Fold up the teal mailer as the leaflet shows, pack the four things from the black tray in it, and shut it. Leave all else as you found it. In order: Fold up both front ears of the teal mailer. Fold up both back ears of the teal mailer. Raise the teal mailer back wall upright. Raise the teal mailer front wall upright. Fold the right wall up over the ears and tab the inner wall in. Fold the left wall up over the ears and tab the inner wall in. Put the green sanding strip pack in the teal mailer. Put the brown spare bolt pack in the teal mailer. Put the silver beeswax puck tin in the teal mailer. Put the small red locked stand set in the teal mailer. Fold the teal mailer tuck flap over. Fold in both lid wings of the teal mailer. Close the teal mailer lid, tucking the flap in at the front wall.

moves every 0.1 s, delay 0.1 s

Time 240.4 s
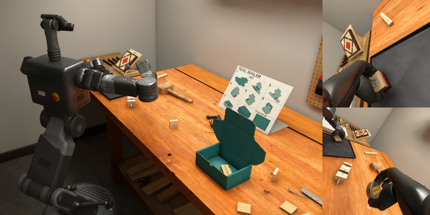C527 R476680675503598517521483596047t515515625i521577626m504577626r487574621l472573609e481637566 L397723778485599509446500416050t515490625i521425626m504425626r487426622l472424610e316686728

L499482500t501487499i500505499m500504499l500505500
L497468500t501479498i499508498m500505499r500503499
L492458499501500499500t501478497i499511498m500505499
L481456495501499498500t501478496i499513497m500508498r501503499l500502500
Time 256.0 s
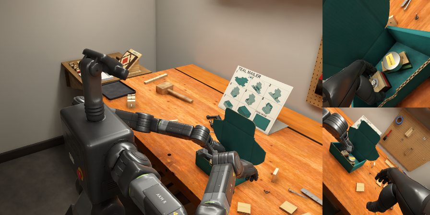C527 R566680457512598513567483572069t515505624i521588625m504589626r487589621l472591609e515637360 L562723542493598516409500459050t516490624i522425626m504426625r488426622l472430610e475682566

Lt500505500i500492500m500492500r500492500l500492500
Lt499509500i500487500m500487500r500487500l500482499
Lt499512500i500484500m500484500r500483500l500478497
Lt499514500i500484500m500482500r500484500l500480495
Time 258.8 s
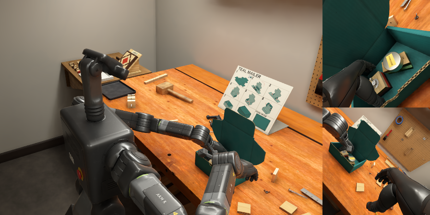C527 R566680457512598513567483572069t515505624i521588625m504589626r487589621l472591609e515637360 L562723542493598516409500459096t515512623i521394624m504394626r487393622l472396602e475681566

hold
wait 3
L498495500
L496483499e503491504
L494469497
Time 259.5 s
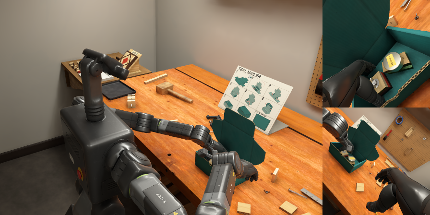C527 R566680457512598513567483572069t515505624i521588625m504589626r487589621l472591609e515637360 L561722542493598516409500459096t515511623i521394624m504394626r487393622l472396602e475681566

L491455495500500499500
L489450494500500497500t500502499
L489452494500501491500
L491460494501501486500
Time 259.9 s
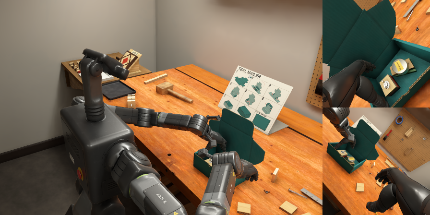C527 R566680456512598513567483572069t515505624i521588625m504589626r487589621l472591609e515637360 L558704539498599516409505459096t515512623i521394624m504394626r487393622l472396602e476675570

L494465495501502482500e492497514
L495469495501502480500e491498513
L496470495501503478500
L496472495502503478500
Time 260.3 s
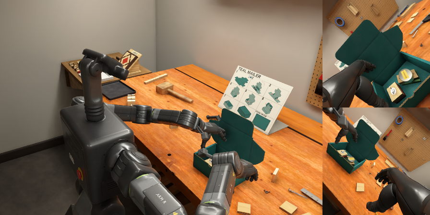C527 R566680457512598513567482572069t515505624i521588625m504589626r487589621l472591609e515637360 L557693538520596518411526461096t515513623i521394624m504394626r487393622l472396602e473674574

L497472496502503479500
L499473497502503479500
L503474498504504479500
L506475501505504479500e493500508
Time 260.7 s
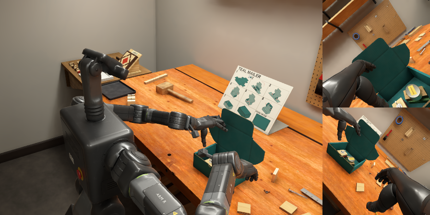C527 R566680456512598513567482572069t515505624i521588625m504589626r487589621l472591609e515636360 L558681536550584521423554467096t515513623i521394624m504394625r487393622l472396602e468676578

L509475502506504480500e494498508
L510475503506505480500e494499507
L510476503507505480500e494501506
L512479505506505480500e494502505
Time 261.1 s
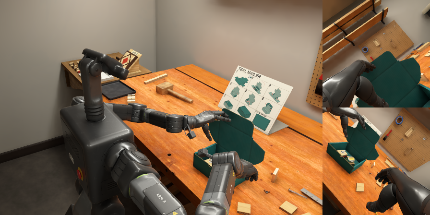C527 R566680457512598513567482572069t515505624i521588625m504589626r487589621l472591609e515636360 L563672537569568524436573476096t515513623i521394624m504394625r487393622l472396602e466676580

L518483509505504483500
L523488512504503487500
L525495514
L521500513501501497500
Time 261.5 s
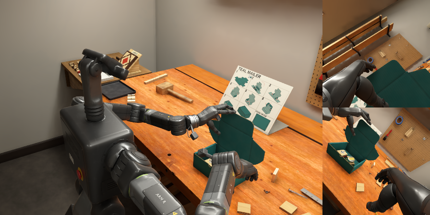C527 R566679457512598513567482572069t515505624i521588625m504589626r487589621l472591609e515637360 L570665540582551525451586485096t515513623i521394624m504394625r487393622l472396602e465676582

L513500508
L504500504
hold
L498499501
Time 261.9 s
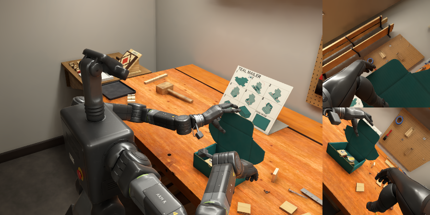C527 R566680457512598513567483572069t515505624i521588625m504589626r487589621l472591609e515637360 L575666543583550525452586486096t515513623i521394624m504394625r487393622l472396602e465676581

hold
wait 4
L495505500500496499500e502503496
L492511499500492499500
L492512498500493500500
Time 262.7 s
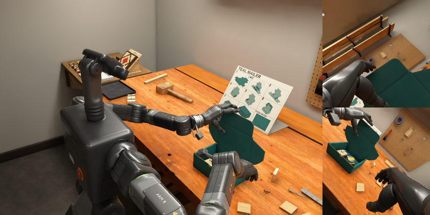C527 R566680457512598513567483572069t515505624i521588625m504589626r487589621l472591609e515637360 L574667543582550527453587484096t515513623i521394624m504394625r487393622l472396602e465676581

L494508498
L493505497
L490505495
L488505494i500505502
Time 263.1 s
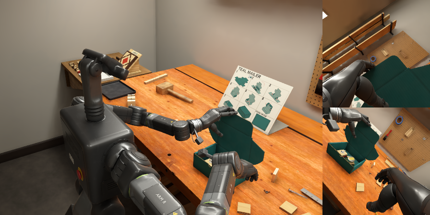C527 R566680456512598513567482572069t515505624i521588625m504589626r487589621l472591609e515637360 L572669541581550531454587482096t515513623i521390623m504394625r487393622l472396602e466679579

L487506493i500507503
L487508493i500508503
L486511492i500509504e497506498
R500499501 L487514492i500511504e497507498
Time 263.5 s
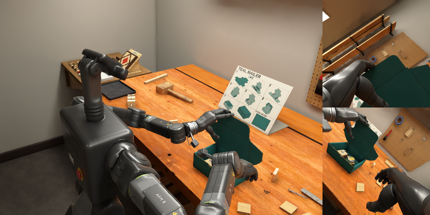C527 R566679456512598513567482572069t515505624i521588625m504589626r487589621l472591609e515637360 L567671538582549531454587483096t515513622i521388622m504393625r487393622l472396602e464682578

L487517493i500513505r500501500e496508498
L489522494i500514505e495511497
L491524496i500516505m500502500e494511496
L496521499i499519506m500503500e496508497
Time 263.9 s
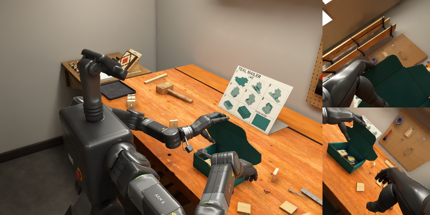C527 R565679456512598513567482572069t515505624i521588625m504589626r487589621l472591609e515637360 L561673534583547531456588483096t515513622i522386621m504392625r487391621l472395602e463684578

L501517502i499521507r500503501
Li499520506m500501500
hold
Lm500499500r500499500
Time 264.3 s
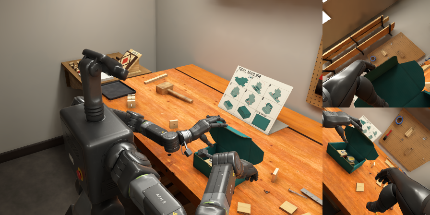C527 R566680456512598513567483572069t515505624i521588625m504589626r487589621l472591609e515637360 L561678534581549531454587483096t515513622i521401626m504395625r487394622l472395602e462686577

Li499504501
Lt500497501m500501500r500500499
L499504502t500487502i500498500m500507500r500506500l500504503
L496508502t500482502i500497499m500513500r500512500l500509505
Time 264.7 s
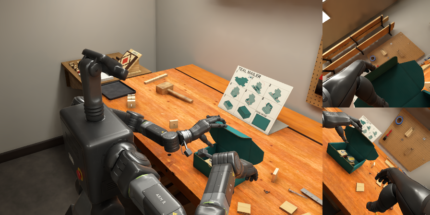C527 R566679456512598513567482572069t515505624i521588625m504589626r487589621l472591609e515637360 L561678533581549531454587483095t515509624i521401626m504396625r487395621l472396603e462686577

L494512502t500485501i500497499m500513500r500513500
L495514501t500489500m500502500r500512500l500507503
L497516500t500498501i500503501m500501501r500502500l500502501
L500518500t500487501i500510503m500504501r500501500
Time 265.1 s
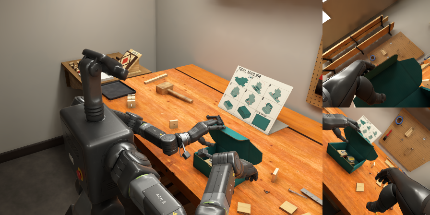C527 R566679456512598513567482572069t515505624i521588625m504589626r487589621l472591609e515637360 L559682533581549531454587483078t515493625i521398625m504403625r487406621l472406607e460688577

L502519502t501473498i499518503m500509501r500503501e497505498
L504519503t502465494i499521502m500512500r500506501e498503498
L505517505t501481496i500514501m500508500r500502500e498503499
L506516506t499521501i500505497m500508500r500507500l500506502e499503498
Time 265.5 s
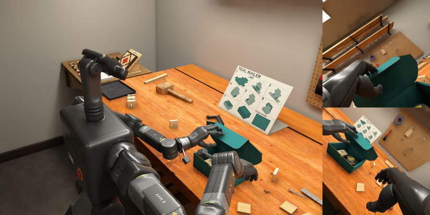C527 R566679456512598513567482572069t515505624i521588625m504589626r487589621l472591609e515637360 L559687533581549531454587483039t517465622i520413628m504410625r487409622l472405607e459690576

L508515507i501501496m500508500e500503498
L509514507i501500496m500509500e501501498
L510512508i500499499m500509499r500502500l500503501
L510510508i500500501m500508499l500503500
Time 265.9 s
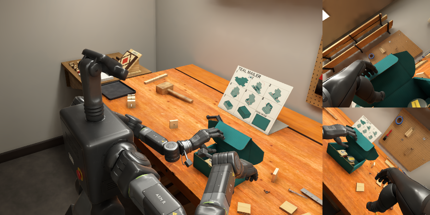C527 R566679456512598513567482572069t515505624i521588625m504589626r487589621l472591609e515637360 L562692535581549531454587483059t515489625i521416624m504414626r488414622l472410609e459691576

L510507508
L508504506i500500501
L505501505
L503500503m500501500
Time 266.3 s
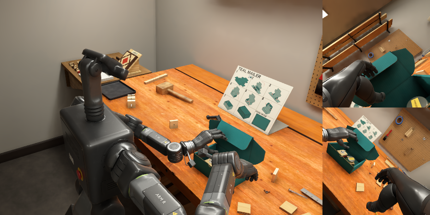C527 R566679456512598513567482572069t515505624i521588625m504589626r487589621l472591609e515637360 L565695537581550531453587483058t515491625i521416625m504419625r488415622l472413609e459691575

L501500502m500500501
Lm500499501
hold
Lm500499500
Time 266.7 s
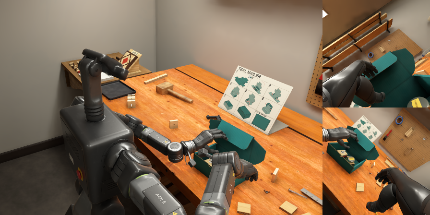C527 R566679456512598513567482572069t515505624i521588625m504589626r487589621l472591609e515637360 L566695538581550531453587483059t515491625i521415626m504418625r488415622l472413609e459691575

R503499504501500499500i500501500m500501500r500501500l500501500 L496498500t500503500i500497500m500495500r500497500l500497500
R516499517506499495500 L481490498t500505500i500495500m500492500r500495500l501498500
R531499531512498490500 L467482501499500501500m500492500e486497515
R539499540515497487500 L467479516499500502500m499494500e480490525
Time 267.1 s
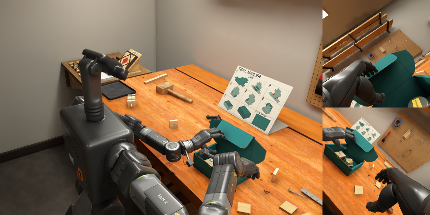C527 R572679462517596520565473572070t515505624i521589625m504589626r487590621l472591609e519640362 L560692537581550531453586482069t515495625i521411626m504410625r487411622l473411609e456691578

R541499542515496486500 L477481533499501504500m499497500e477483532
R541500543515496486500 L487483549498502505500e472476537
R541500542515497486500 L493484557498502506500m500501500e469472537
R541499541516497486500 L495484560498502506500m500502500e468469534
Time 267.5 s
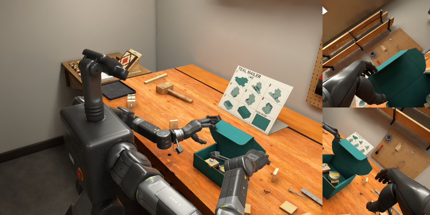C527 R588679479531586540555449567070t515505624i521589625m504590626r487590621l472591609e530651371 L552685552578556528448583481072t515496625i521410626m503408625r488410622l473411609e446683590

R542500541516497486500 L496485559498502507500m501503500e468468530
R542501541515497486500 L498485557498502506500e471469526
R541502541513497487500 L503487553498501505500e478473519
R539504542510498490500 L516494543498501504500e494482509
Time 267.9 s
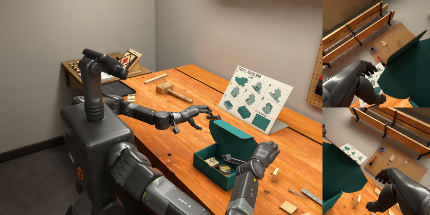C527 R601679494541572556544431558070t515505624i521589625m504590626r487590621l472591609e537662381 L551681571574562525441579481071t515496625i521410626m504410625r488410622l473411609e436674599

R536505542507499494500 L528499532e510491500
R528506535 L531504519e519498494
R519504524 L525504510
R508500512 L513502503
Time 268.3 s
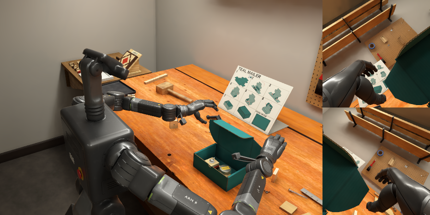C527 R614682510544565562538424553070t515505624i521589625m504590626r487590621l472591609e544672398 L561682583573565523439576480070t515496625i521410626m504410625r488410622l473411609e437669600

hold
hold
R498498500500500499500
hold
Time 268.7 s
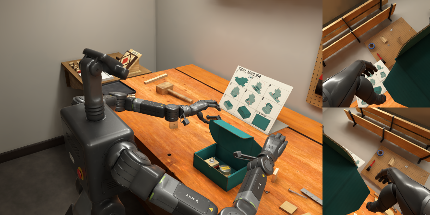C527 R615681511545564562538424552070t515505624i521589625m504590626r487590621l472591609e545673402 L563682583573564524439577480070t515496625i521410626m504410625r488410622l473411609e440670599

hold
hold
R499499499 L499499500
hold
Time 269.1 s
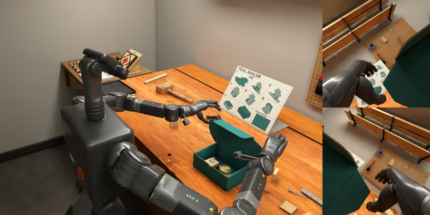C527 R615682512545564562537423552070t515505624i521589625m504590626r487590621l472591609e545673402 L563682583573564524439577480070t515496625i521410626m504410625r488410622l473411609e440670599

hold
hold
R496499504 L503499495
R492498509500501500500 L506499491500501500500
R490498509500500500500 L505499489
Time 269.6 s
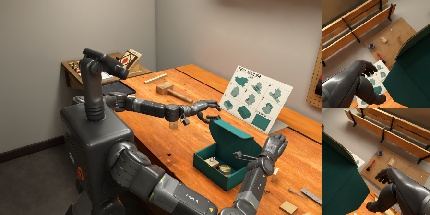C527 R615682512545564562537423552070t515505624i521589625m504590626r487590621l472591609e545674403 L564682582573564524439577480070t515496625i521410626m504410625r488410622l473411609e442670598

R491499505 L500499491500501500500
R490498499500498500500 L494498491500502500500
R486498497500496500500 L491498490500504500500
R484498495500495500500t502499500 L489498489500505500500
